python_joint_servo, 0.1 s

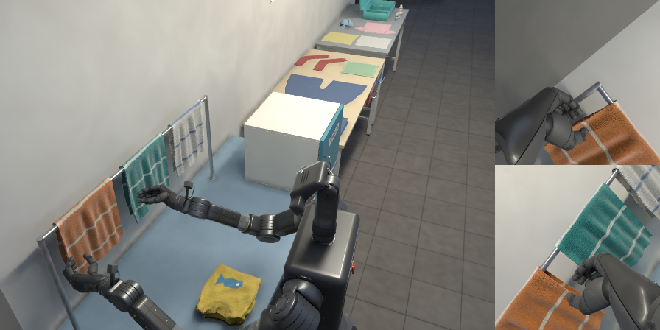R joints 42 13 -26 92 -18 -45 130, 687 -133 430, 81 58 0, 58 -81 0, 24, tips 15 27 124, 21 66 125, 4 66 125, -12 67 122, -28 69 110. L joints 42 14 -11 83 16 -32 94, 715 198 431, 71 -70 0, -70 -71 -1, 24, tips 15 -27 124, 21 -66 125, 4 -67 125, -13 -67 122, -27 -69 109. Torso joints 393. Base. Camera -108 883 1439, 28 -77 -58, -94 -34 -2
right.servo_j([0.725, 0.231, -0.459, 1.609, -0.314, -0.793, 2.271])
right.gripper.move(0.024)
right.move_thumb(0.015, 0.027, 0.124)
right.move_index(0.021, 0.066, 0.125)
right.move_middle(0.004, 0.066, 0.125)
right.move_ring(-0.012, 0.067, 0.122)
right.move_little(-0.028, 0.069, 0.110)
left.servo_j([0.732, 0.245, -0.184, 1.456, 0.274, -0.563, 1.641])
left.gripper.move(0.024)
left.move_thumb(0.015, -0.027, 0.124)
left.move_index(0.021, -0.066, 0.125)
left.move_middle(0.004, -0.067, 0.125)
left.move_ring(-0.013, -0.067, 0.122)
left.move_little(-0.027, -0.069, 0.109)
torso.move(0.393)
base.move(0.000, 0.000, 0.000)

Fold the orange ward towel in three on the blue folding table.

right.servo_j([0.740, 0.218, -0.459, 1.587, -0.322, -0.792, 2.272])
right.move_thumb(0.015, 0.028, 0.124)
right.move_index(0.021, 0.067, 0.125)
right.move_little(-0.027, 0.068, 0.110)
left.servo_j([0.744, 0.233, -0.183, 1.438, 0.262, -0.560, 1.642])
left.gripper.move(0.023)
left.move_thumb(0.015, -0.029, 0.124)
